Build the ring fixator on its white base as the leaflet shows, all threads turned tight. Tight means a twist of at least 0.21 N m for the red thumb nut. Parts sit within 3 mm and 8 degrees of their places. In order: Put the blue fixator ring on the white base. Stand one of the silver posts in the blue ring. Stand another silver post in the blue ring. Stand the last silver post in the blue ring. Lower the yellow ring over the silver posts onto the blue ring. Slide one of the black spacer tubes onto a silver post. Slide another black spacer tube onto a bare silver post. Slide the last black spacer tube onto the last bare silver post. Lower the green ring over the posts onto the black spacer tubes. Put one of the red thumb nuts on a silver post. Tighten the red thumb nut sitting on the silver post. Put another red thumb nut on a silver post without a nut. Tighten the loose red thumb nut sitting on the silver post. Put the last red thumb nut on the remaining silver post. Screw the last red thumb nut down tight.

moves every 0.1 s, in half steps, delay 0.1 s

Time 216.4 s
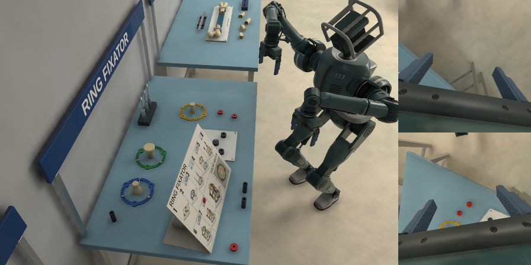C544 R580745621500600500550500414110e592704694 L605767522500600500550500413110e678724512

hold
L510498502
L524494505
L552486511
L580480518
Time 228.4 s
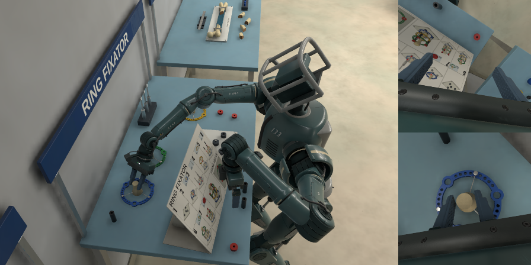C544 R423798480466582454419500559027e499732550 L520737428500600500512500401110e572708380

hold
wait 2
R500484500
R501466502
R504434505500498500500
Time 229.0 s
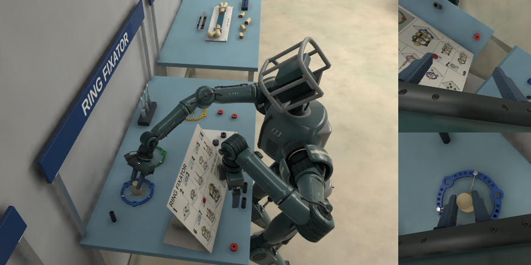C544 R423795481466582454419500559026e499730551 L520737428501600500512500401110e572708380

R508412510500492500500
R520406517500472500500
R533418527500452500500
R545436544500442500500
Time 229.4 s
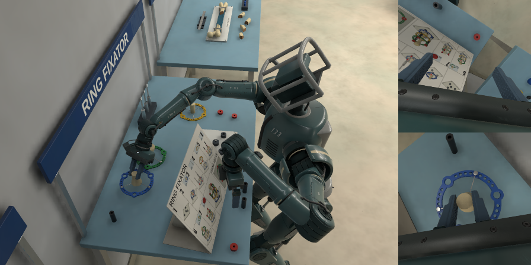C544 R427777484475582449410499543026e499722558 L520737428500600500512500401110e572708380

R556456557500440500500
R566476568499438498500
R574492577499434498500
R578506582500432500500e510508574
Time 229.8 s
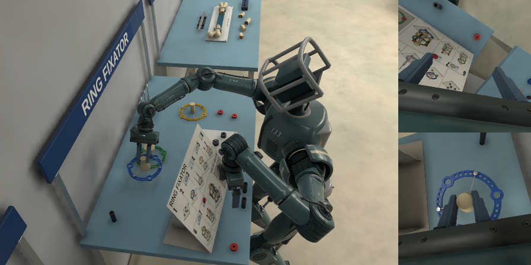C544 R438770496496582443400499505026e500721575 L521737428500600500512500401110e572708380

R583514582502430499500e511508563
R584516582502430499500e509510553
R588518580501430497500e514512553
R591518577499430498500e515512550
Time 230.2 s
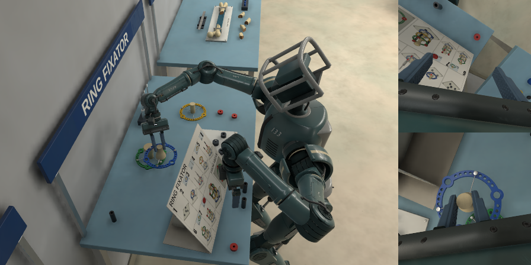C544 R455772513523583449410499457026e503723588 L520737428500600500512500401110e572708380

R594520573499430498500e518508547
R597520570502430499500
R598518567502430499500
R600516562502430499500
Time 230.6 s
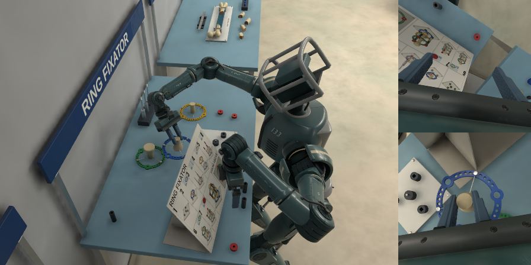C544 R475776528545583466442498418026e507724597 L520737428501600500512500401110e572708380

R601518559499430498500
R600516558499430498500e521498535
R599516556501430497500e519496529
R596516553502432499500e518500527
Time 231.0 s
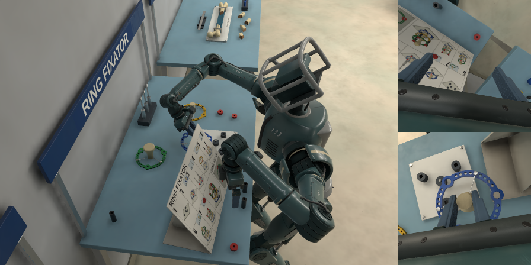C544 R496779541556583492489498401026e512724605 L520737428501600500512500401110e572708380

R587516548502438499500e517502525
R566512537499452498500e515498520
R543508525499468498500e510498513
R521504513e504500505
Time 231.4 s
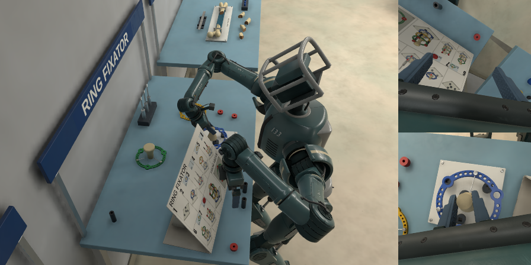C544 R513782551554583515531498405026e515724609 L521737428500600500512500401110e572708380

R506502504502496499500e501500502
Re497504499
hold
hold
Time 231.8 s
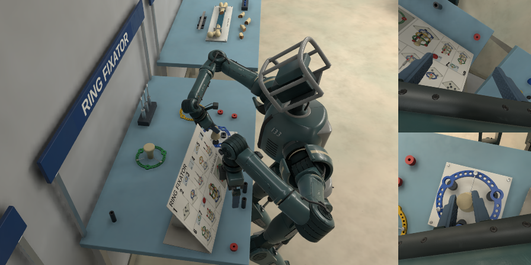C544 R513782551554583517533498405026e514724609 L520737428500600500512500401110e572708380

R503514501
R503526503499500498500
R503532503
R501532502
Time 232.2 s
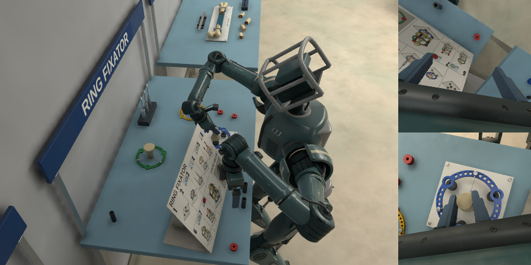C544 R514786552554582517533498405026e514727610 L520737428500600500512500401110e572708380

R500528500
R500520500
R500510500
R500504500
